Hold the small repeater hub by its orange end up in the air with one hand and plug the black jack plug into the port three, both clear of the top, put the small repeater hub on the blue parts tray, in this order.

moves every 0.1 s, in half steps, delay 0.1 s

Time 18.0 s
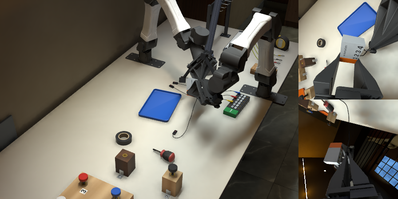C535 R549714582513518402579557521006 L540716571442578523579546541039

R486492502494500500500
R487492504
R490488501
R492490500
R491490498
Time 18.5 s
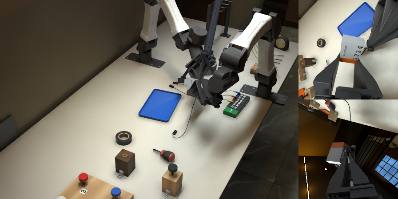C535 R547714582513515402579558519006 L540716571442578523579546541039

R491484496498502501500 L498488507
R484472494493504498500 L502494506499500502500
R480456489489508497500 L506502507499502498500
R479444485486508494500 L508504512501502496500
R479438483483508492500 L508502523505504495500
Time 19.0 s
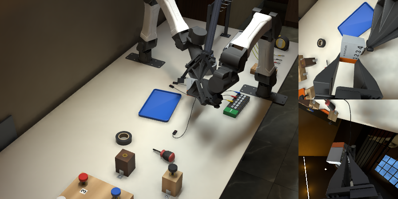C535 R547713582513515402579558519006 L540716571442578523579547540039

R473452485488510495500 L511496526507504496500
R461470486494514500500 L512492530510504497500
R453472486494518502500 L515494523507504496500
R446466486492520502500 L518500514503502495500
R450444483487520497500 L519510509500502492500
R455422479479520493500 L520520511499504488500
R446420478479522493500 L524520520504506486500
R435422475479526493500 L531518529508506485500
R433422477 L531518531
